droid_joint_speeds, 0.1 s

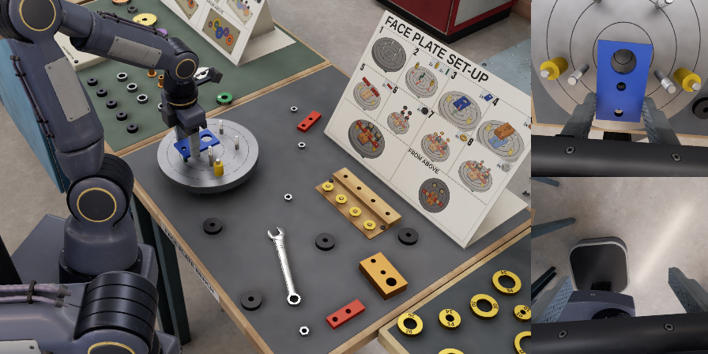R joints -5 8 16 86 -21 94 21, 398 -199 310, 0 0 -100, 0 -100 0, 110. L joints 25 -21 -41 126 -27 54 3, 100 464 102, 0 0 -100, 83 -56 0, 51. Torso joints 507. Base. Camera 650 -456 1046, -26 66 -70, 93 36 -1

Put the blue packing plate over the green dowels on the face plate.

[0.00, 0.00, 0.00, 0.00, 0.00, 0.00, 0.00, 0.00, -0.04, 0.11, -0.11, 0.03, 0.03, -0.15, -0.04, 0.62, 0.000, 0.000, 0.000, 0.00]
